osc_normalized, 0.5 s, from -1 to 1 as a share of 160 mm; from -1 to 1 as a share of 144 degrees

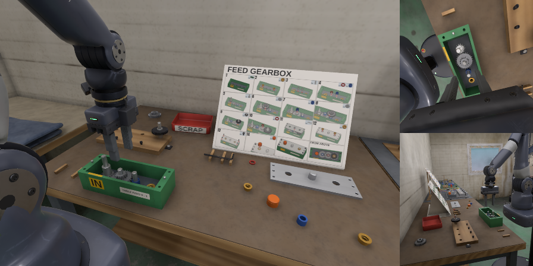R 320 16 121, 1 0 -100, 100 -2 1, 41. Base. Camera -19 -273 394, 85 24 -48, 28 -96 2

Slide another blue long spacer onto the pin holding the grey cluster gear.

[0.036, -0.707, 0.104, 0.000, -0.001, 0.003, 0.25, 0.000, 0.000, 0.000]
